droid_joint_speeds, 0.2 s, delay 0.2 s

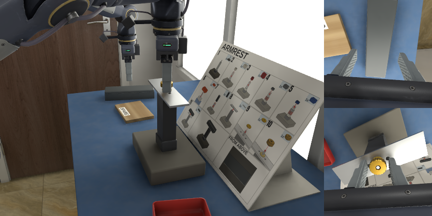R joints -10 62 38 53 -49 88 61, 586 6 214, 0 0 -100, 31 95 0, 38. L joints 24 52 0 54 -19 67 -27, 582 458 95, 0 0 -100, 17 99 0, 76. Torso joints 572. Base. Camera 368 -645 467, 27 87 -42, 95 -30 0

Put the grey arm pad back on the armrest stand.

[0.09, 0.07, 0.28, 0.02, -0.23, 0.09, -2.00, 0.65, 0.00, 0.00, 0.00, 0.00, 0.00, 0.00, 0.00, 0.31, 0.001, 0.000, 0.000, 0.00]
